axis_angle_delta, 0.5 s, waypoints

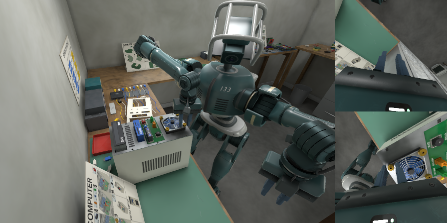R 313 4 273, 0 -1 -100, 79 -61 1, 24. L 400 390 326, 0 0 -100, -14 99 0, 27. Base. Camera 754 350 759, -55 -57 -60, -73 68 2

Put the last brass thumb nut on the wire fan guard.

right position: 0.2 0.3 0.0; rotation: -0.62 -0.09 -0.78 0.1; gripper: 0.9
left position: 0.0 0.0 0.0
base: 0.0 0.0 0.0
